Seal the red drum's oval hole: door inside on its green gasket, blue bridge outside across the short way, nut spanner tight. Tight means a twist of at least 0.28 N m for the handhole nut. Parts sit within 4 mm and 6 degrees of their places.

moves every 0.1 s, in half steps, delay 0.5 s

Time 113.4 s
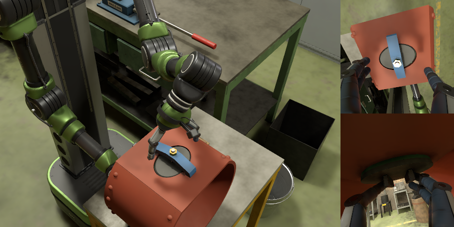C547 R501720411557442442438516423044t500473643i512536647m488532647e395716475 L501690409500600500415500448113t500566646i512436647m488436647e490677490

R426540571490498502500t500494501i500499500 L454506608474470472500t500488500i500511500m500512500
R426538571476496503500m500499500 L457508605475470473500t500488500i500512500m500512500
R438528566458494506500t500502500i500498500 L459514602475470473500t500488500i500512500m500512500
R455520556447492507500 L462520599474470475500t500488500i500512500m500512500
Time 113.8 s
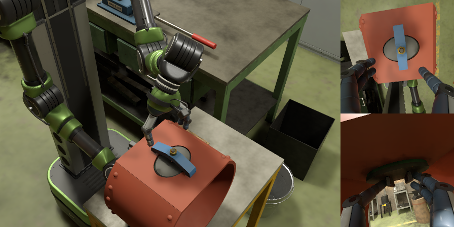C547 R495721415557442442439516423060t500463645i512542647m488540647e390716479 L495688422512599489422503438085t500552646i512449647m488450646e483691500

R470516548438488507500t500501500 L467528596474472475500t500488500i500512500m500512500
R479516540436484510500 L474536594476474476500t500488500i500512500m500512500
R484518534434482512500 L483550593483482483500t500488500i500512500m500512500
R485520529436480513500 L492568596492494493500t500488500i500513500m500512500
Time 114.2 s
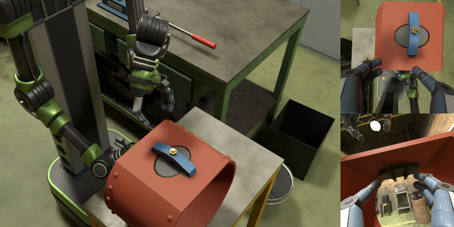C547 R483727427559437450440507421068t500457646i512542647m488542647e383716484 L488689438530593478434504425057t500538646i512463647m488464647e472704517

R483520525437480512500 L503586595502504501500t500497499i500503499m500502499
R482518524437480512500 L512602590506510508500t500488496i500510497m500509497
R479514521437480512500 L520612581508512509500t500498500i500502500m500501500
R479512521436480510500 L522616572508512512500t500489497i500509498m500508498
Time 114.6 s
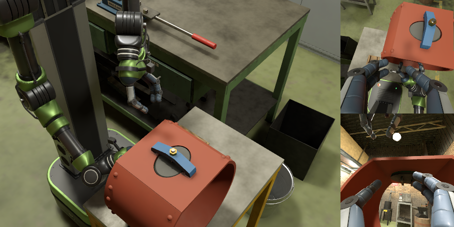C547 R479730434565427479446475419066t500458646i512541647m488541647e386716484 L483695454546584471446500416029t500523646i512476647m488478647e465714540

R477510520436480510500 L526620565509512511500t500501502i500500501m500499502
R480510520435480508500 L524622558509512511500t500496499i500504499m500503499
R480510520435482508500 L519628545511512512500t500488495i500510497m500510497
R482510521435482508500 L512632526513514516500t500503501i500499501m500500501
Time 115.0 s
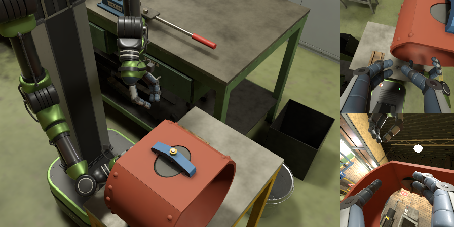C547 R476733439570430514458444429066t500458646i512541647m488541647e390716480 L484711468543586471443500418010t500513644i512486645m488486645e463716566

R483512520435482508500 L503632503517516520500
R485514521435480508500 L494630476522518524500
R485518521435478508500 L486626459524520524500m500497501
R486520519435478508500 L480622446526520525500
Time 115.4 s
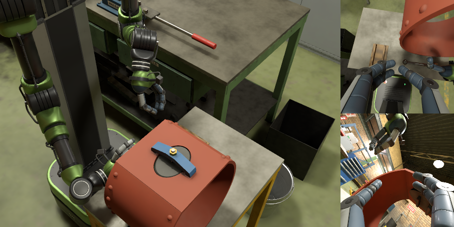C547 R473736443570444545468419450066t500458646i512541647m488541647e391716479 L488731478535590473438501422001t500508643i512490645m488490645e457714583

R486522519437478506500 L482612445523518522500
R487522518437478506500 L489596448517512517500
R489524519438478507500 L497576458509508511500
R488524516437478509500 L502554470
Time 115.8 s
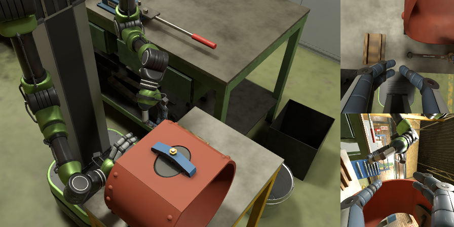C547 R470739447565469569475405481066t500458646i512541647m488541647e391716479 L488754476521596481430501428009t500513645i512487646m488488647e457715578

R490524515435476508500 L504534480
R492522512437476506500
R494522510437474506500
R496522507438474507500
